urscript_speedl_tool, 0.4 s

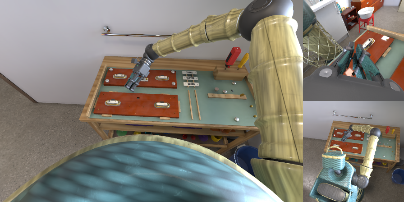R -121 566 490, -55 49 -67, -48 47 74, 8. Base. Camera 701, 0 82 57, 100 0 0

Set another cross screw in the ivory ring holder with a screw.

speedl(in_tool([0.120, 0.042, 0.155, 0.15, 0.36, -1.09]), a=5)
rq_move(255)
set_base([0.000, 0.000, 0.000])
